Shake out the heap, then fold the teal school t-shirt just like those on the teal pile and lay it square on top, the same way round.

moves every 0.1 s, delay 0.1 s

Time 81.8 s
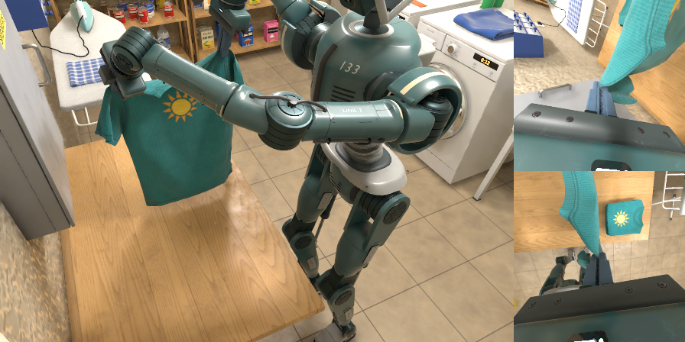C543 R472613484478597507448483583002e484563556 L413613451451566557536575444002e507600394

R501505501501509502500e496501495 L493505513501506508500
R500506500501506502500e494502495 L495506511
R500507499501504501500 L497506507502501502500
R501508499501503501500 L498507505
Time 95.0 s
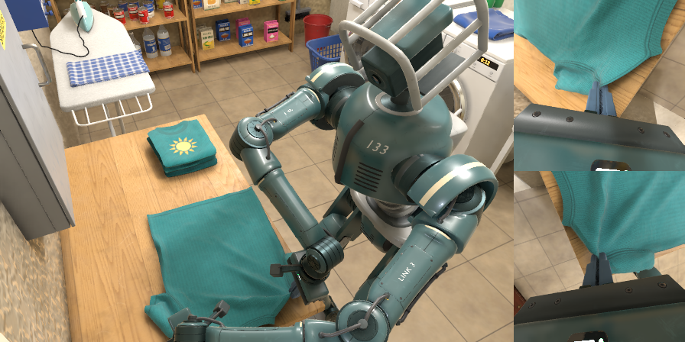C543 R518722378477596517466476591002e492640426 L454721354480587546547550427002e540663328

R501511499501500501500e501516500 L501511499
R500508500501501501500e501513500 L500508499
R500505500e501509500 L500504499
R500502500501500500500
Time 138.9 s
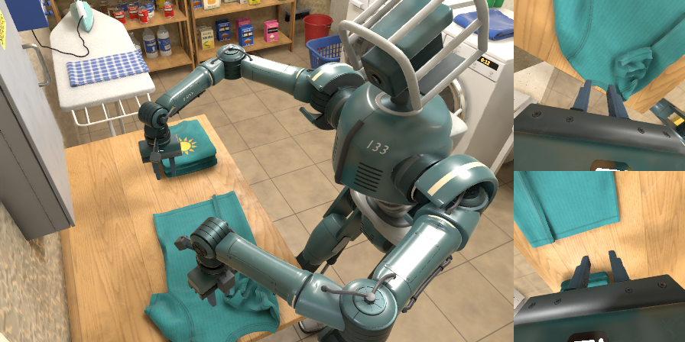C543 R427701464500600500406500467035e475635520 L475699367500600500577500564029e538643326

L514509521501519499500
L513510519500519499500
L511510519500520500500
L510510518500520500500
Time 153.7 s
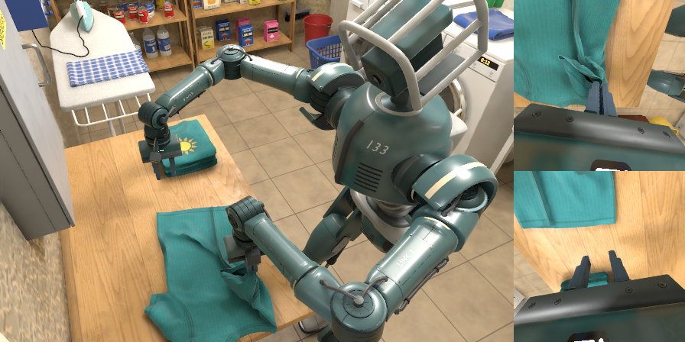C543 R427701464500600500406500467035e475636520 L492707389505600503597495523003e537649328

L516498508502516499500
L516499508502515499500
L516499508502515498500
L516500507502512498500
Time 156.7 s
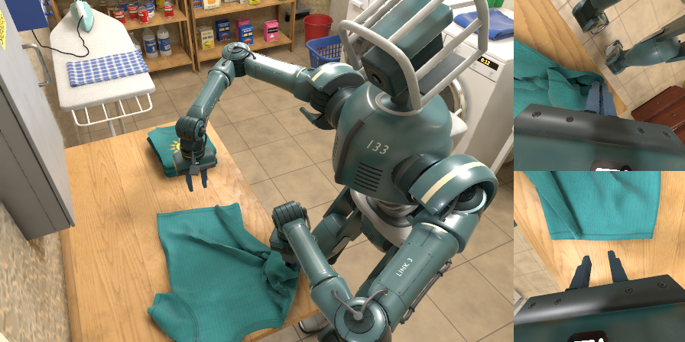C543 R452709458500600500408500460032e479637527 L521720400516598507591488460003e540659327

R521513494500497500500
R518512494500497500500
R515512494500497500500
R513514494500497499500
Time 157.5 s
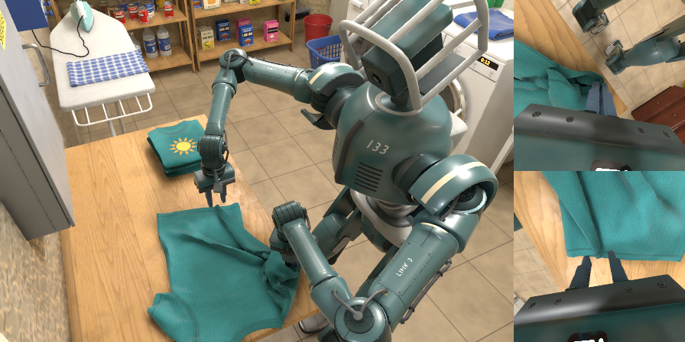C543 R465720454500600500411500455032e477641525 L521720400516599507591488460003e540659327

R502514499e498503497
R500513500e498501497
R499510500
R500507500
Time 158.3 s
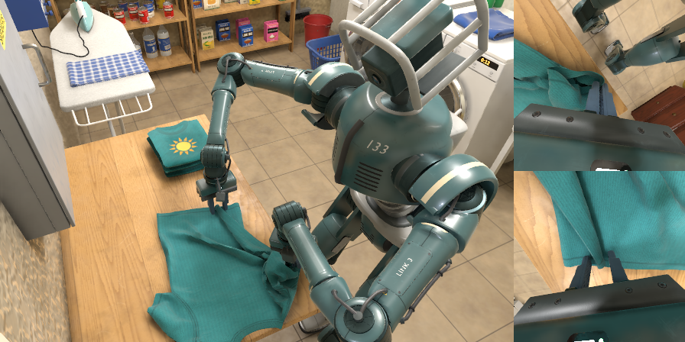C543 R466727454500600500411500455028e476643522 L521720400516599507591488460003e540659327

hold
hold
R500500500500500500495
hold
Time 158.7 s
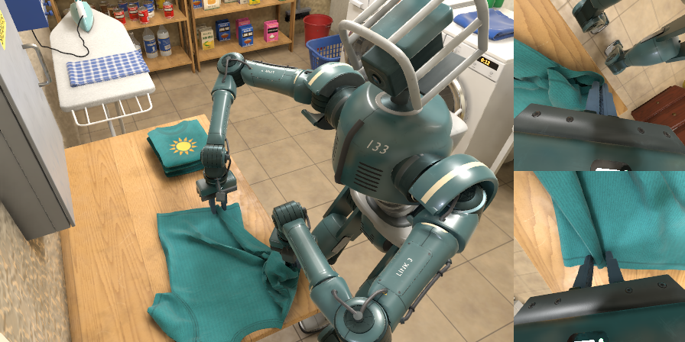C543 R466727454500600500411500455019e476643522 L521720400516599507591488460003e540659327

R500500500500500500493
hold
hold
hold
R500500500500500500494
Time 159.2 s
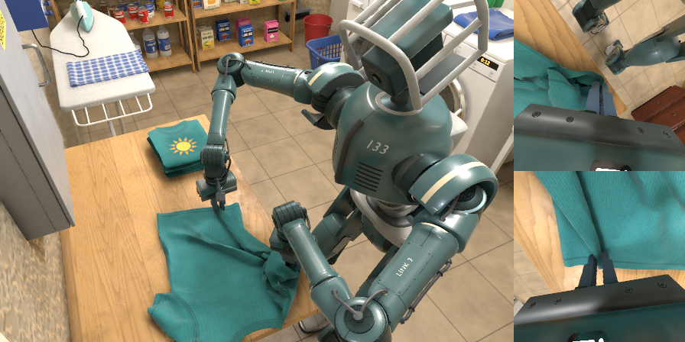C543 R466727454500600500411500455012e476643522 L521720400516599507591488460003e540659327

R500500500500500500494
hold
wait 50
R500498501
R501496501
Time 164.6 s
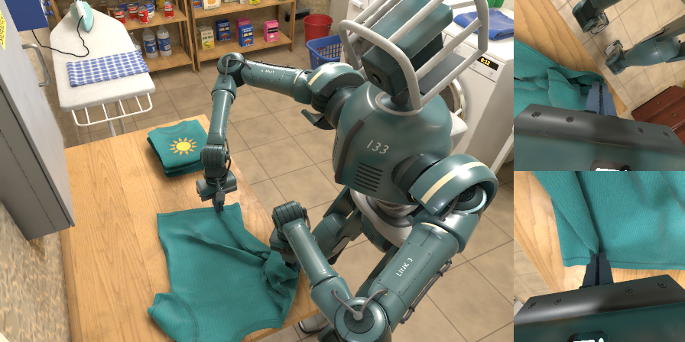C543 R466727454500600500411500455003e476643522 L521720400516599507591488460003e540659327

R503493501
R504491502
R505488503
R505487503
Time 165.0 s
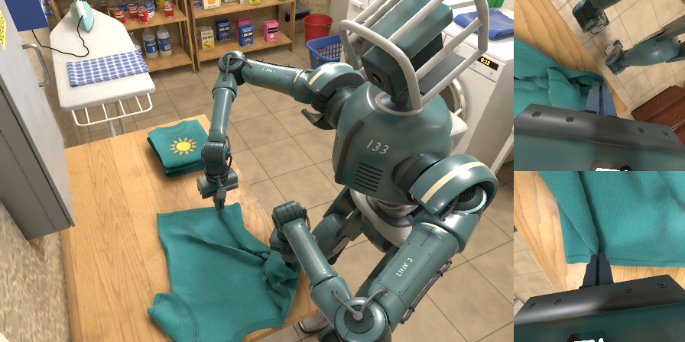C543 R467724454500600500411500455003e477642524 L521720400516599507591488460003e540659327

R503492502
hold
R500500500
hold
R501499500
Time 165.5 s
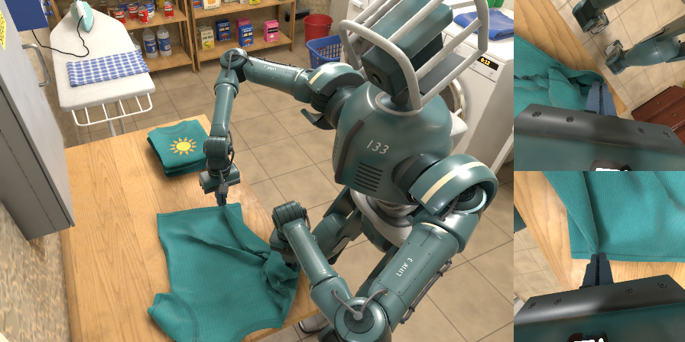C543 R468721455500600500411500455003e478641525 L521720400516599507591488460003e540659327

R505495504500501500500 L501501500
R509491507500502500500 L503501500
R511490509500502500500 L504501500
R512491509500502500500 L503501500
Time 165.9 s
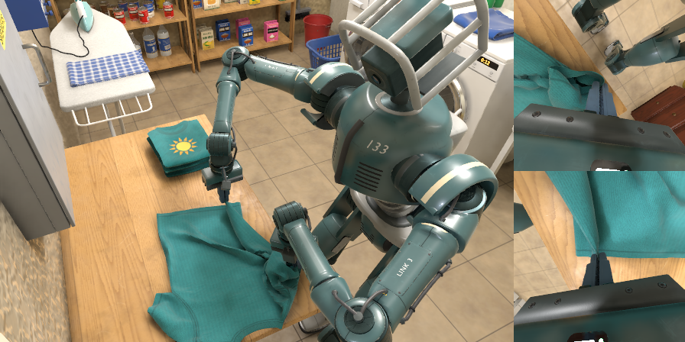C543 R471718457500600500410500456003e479641528 L522720401516599507591488460003e541659326

R512493510500503500500 L502502500
R513495509 L502501500
R513497509500502500500 L503501500
R513498509500502500500 L503501500
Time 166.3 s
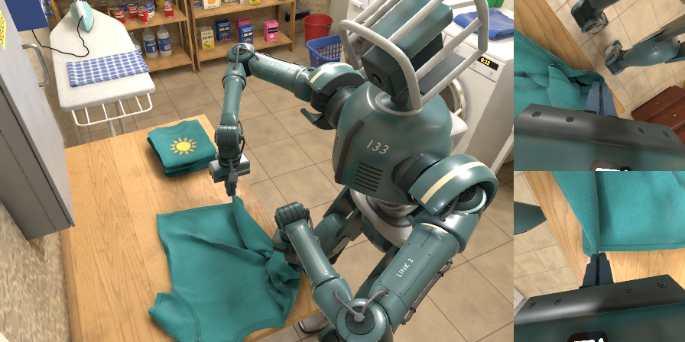C543 R477715461500600500409500460003e484640534 L523721400516599507591489460003e541659326

R514501510500502500500
R516504511500502499500 L502501500
R518507512500502499500 L502501500
R519510512500502500500
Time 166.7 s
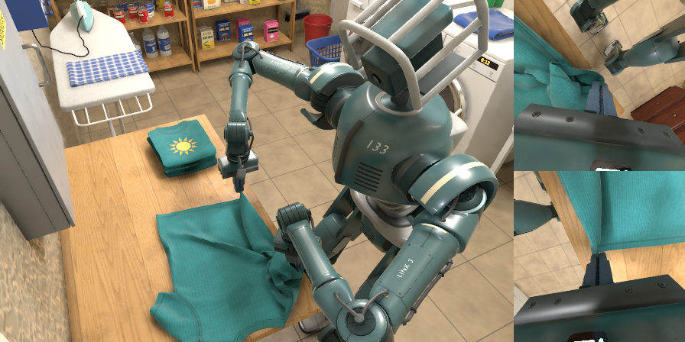C543 R483717466500600500407500462003e488641538 L524721401516599507591489460003e541660326

R519511512500502500500 L502500500
R518512512501502500500
R516512510500502500500
R514511509500502500500 L500501500
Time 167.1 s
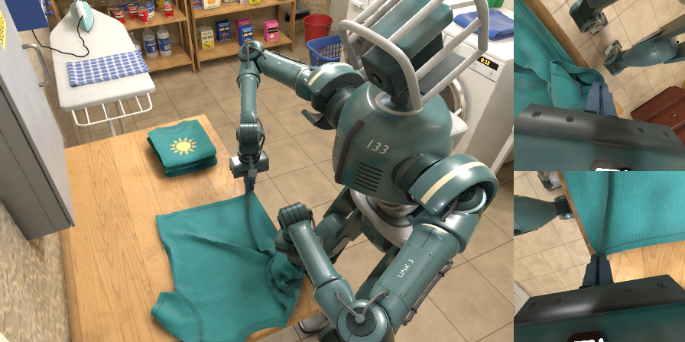C543 R491722471500600500406500465003e493643542 L524721401516599507591489460003e541660326

R511508507500502500500
R507505504500502500500 L501500500500500500527
R503503502
R501501501 L500500500
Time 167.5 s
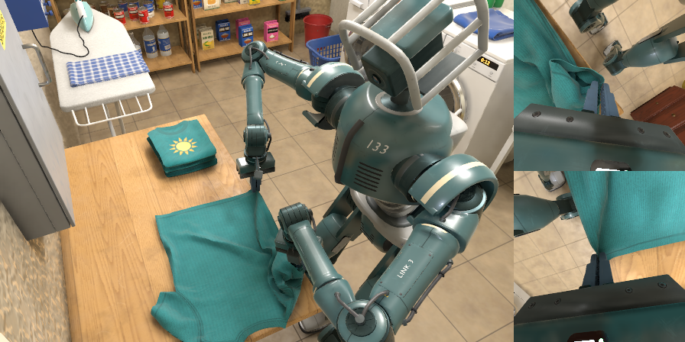C543 R494724473500600500405500467003e495644544 L525721401516599507591488460017e542660326

hold
hold
hold
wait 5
L501496500500497499500
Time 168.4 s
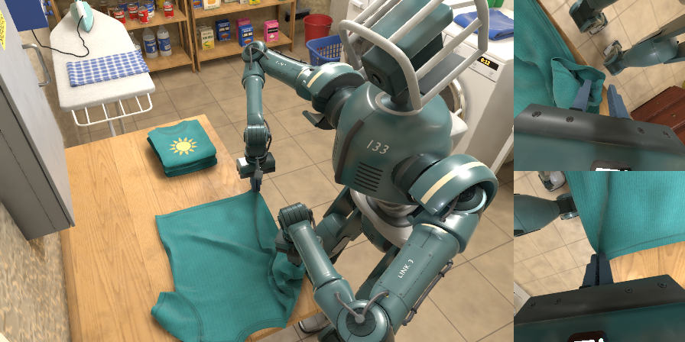C543 R494724473500600500405500467003e495644544 L525721401516599507591488460030e542660326

R500501501 L503492499499495499500
R500501502 L505487498499494500500
R500502503 L506483497499494500500
R500502503 L506482495499493499500
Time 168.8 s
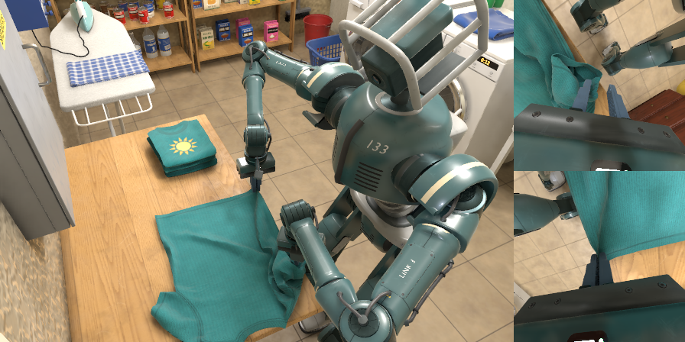C543 R494724474500600500405500467003e495644544 L526717400516599507593488466030e542659325

R501503504 L506483494499493499500
R501503505 L504486493498490499500e504489493
R500503505 L503488492498487499500
L503489489497485498500
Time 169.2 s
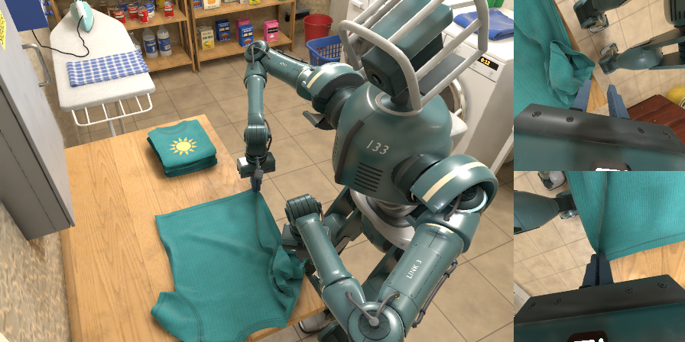C543 R495726475500600500405500467003e497644546 L528711397516598507597486479030e544654322

L503489487497484498500
L502490485497484499500
L501491483498485499500
L501491481498485499500
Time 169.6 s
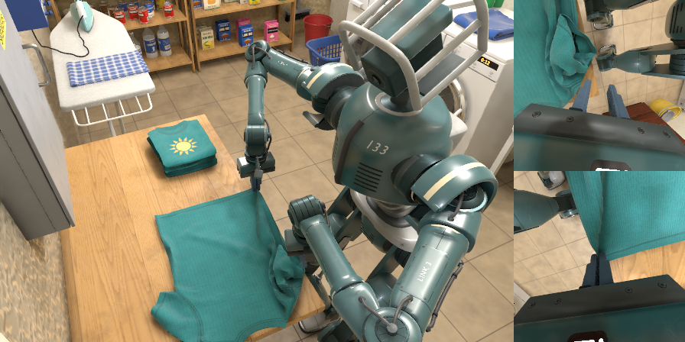C543 R494726476500600500405500467003e497644546 L529706391516599507599484503030e548651318

L501491479497485498500
L501492477497485498500
L500493476497485499500
L500494474497485499500
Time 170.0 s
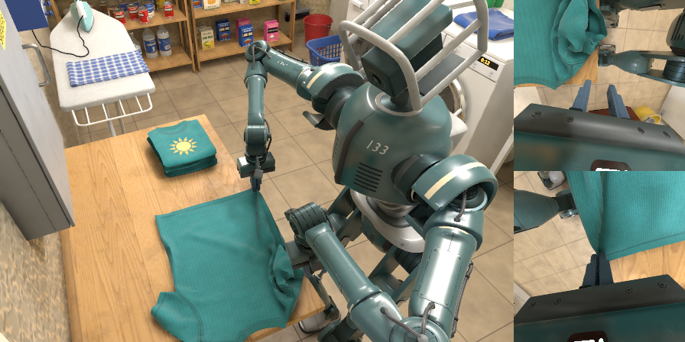C543 R494726476500600500405500467003e497644546 L530703382516598508595483525030e556648312

L499495475498486499500
L499497484499491499500
L500499494
hold
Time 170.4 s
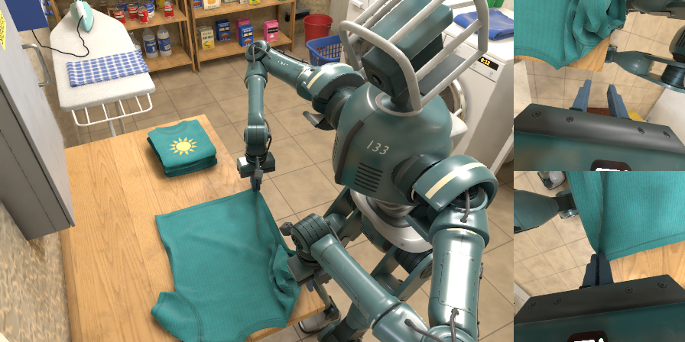C543 R494726476500600500405500467003e497644546 L530701374516598508590482541030e565646308

L500500500499500500500
hold
hold
L498504507
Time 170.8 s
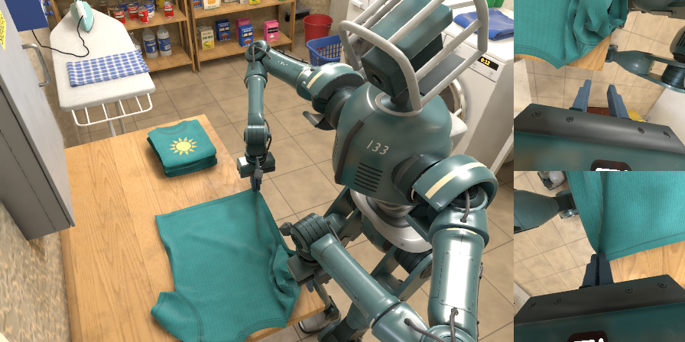C543 R494726476500600500405500467003e497644546 L530701374516598507589483541030e565646308

L496508513500500501500
L495511516
L495511516
L494510516500500501500
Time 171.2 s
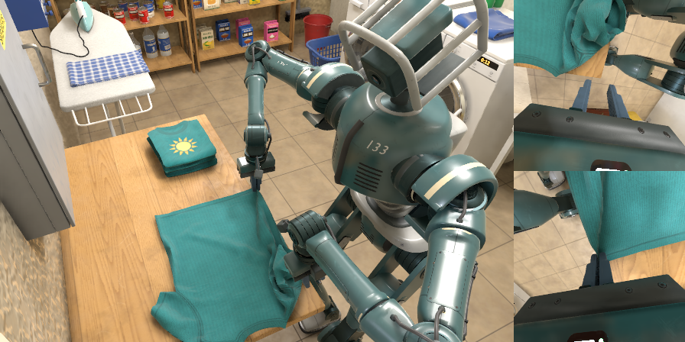C543 R494726476500600500405500467003e497644546 L528704379515599507590483541030e561648310

L494510516
L495510516499500501500e483503510
L495510516
L494509516
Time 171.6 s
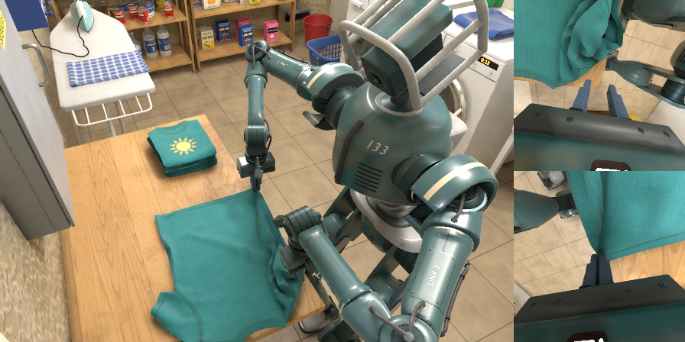C543 R494726476500600500405500467003e497644546 L525709387514599506590485541030e551651316

L495509515500500501500
L497506509
hold
L500500500
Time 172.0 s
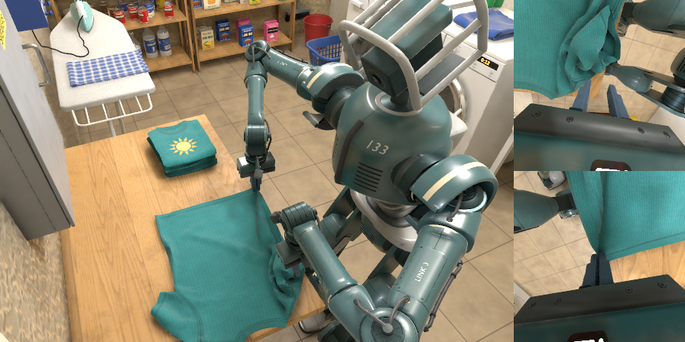C543 R494726476500600500405500467003e497644546 L524712391513599506590486541030e548653319

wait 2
R500503500501500498500
R499506499502500497500
R498506499502500496500e489498491
R499504500502500496517e492497495
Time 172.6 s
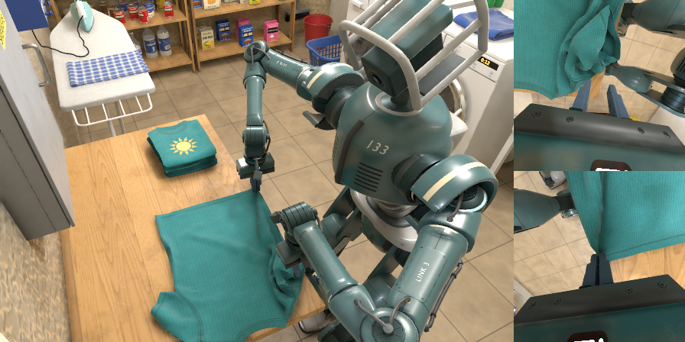C543 R494727476502600501406503467003e496645545 L524711391513599506590486541030e548653319

hold
R501500500500500499500
hold
hold
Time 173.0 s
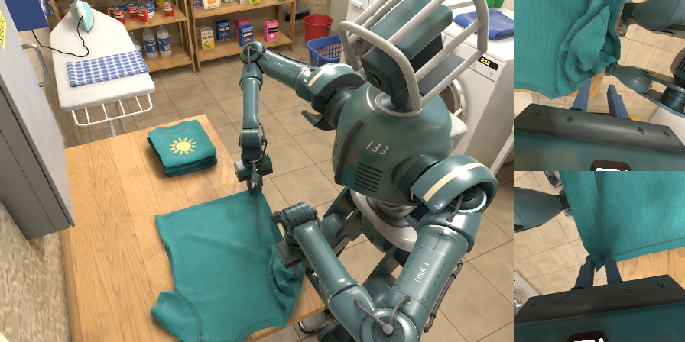C543 R494728476506600503406507467020e494644543 L524711391513599506590486541030e548653319

hold
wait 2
R500496500502502497500
R501492500503505494500 L500500500500500500497
R501486500504506493500
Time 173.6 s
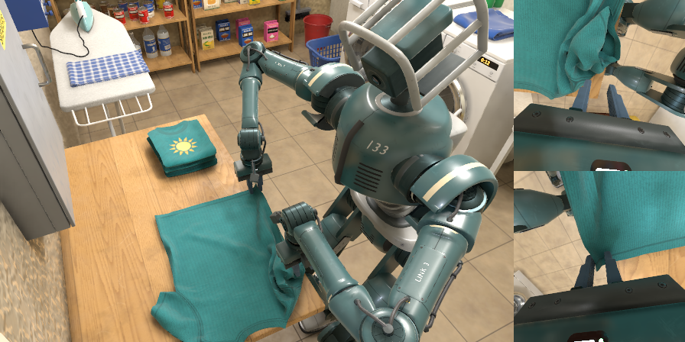C543 R494726476511599505405512471020e493643543 L524711391513599506590486541028e548653319

R501482500504505493500
R500480499504505493500
R499481497504506494497
R496483490503509498500
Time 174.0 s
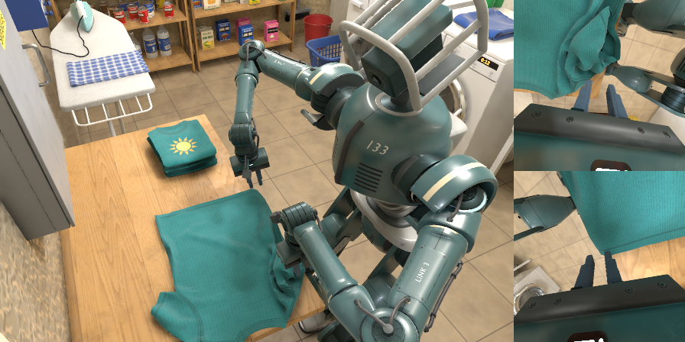C543 R494719475520598509405521478020e492642542 L524711391513599506590486541027e548653319

R493486482502512502497
R490487471501514503500
R488488463501514504500
R488490458501514504500
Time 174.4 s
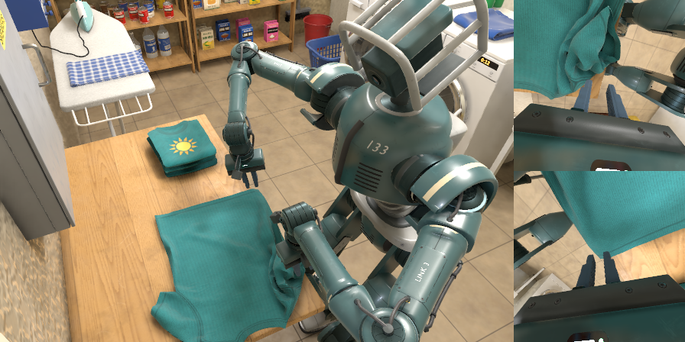C543 R490713464519598508402519499016e483640532 L524711391513599506590486541027e548653319

R489493457501514504496
R491497458500514504500e477495460
R492500459500514503500e480495461
R493500459499515503500
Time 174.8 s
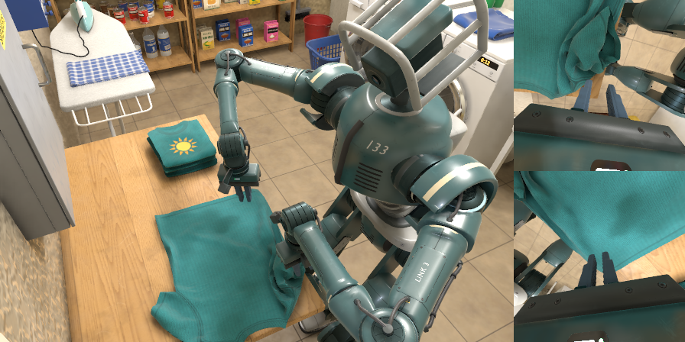C543 R486711446515599506403513520012e472638515 L524711391513599506590486541027e548653319

R494500458499515503497
R494500457499515504500 L501501502499501501500
R494500455499515504500 L501501504499502502500
R495501455499515503500 L502503508499502503500
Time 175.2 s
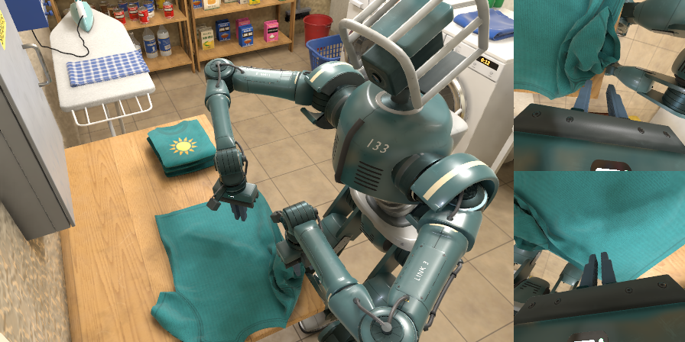C543 R484711430511599503408509538009e468638503 L524712391512599505591487540027e548653319

R495501456500515503500 L503504511499502503500
R496500457500515504500e497499459 L504505514499502503500
R496500458499514504491e500496459 L504505515499502503500
R496501460499514503500e502498462 L504506516499503503500
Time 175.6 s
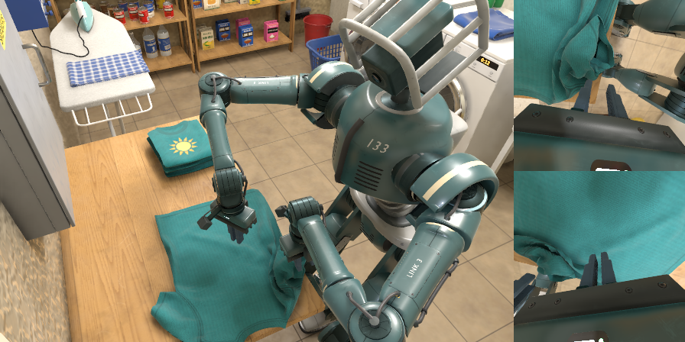C543 R482712409506600501420504559007e466638480 L525714397507600503592492538027e543655323

R496501462499515503500e503503466 L504506516499503503500
R497500465499515504500e505501466 L503506515499502503500
R498501467500515503500e506502468 L504507513499502503500
R498504469500514502500 L503507510499502503500
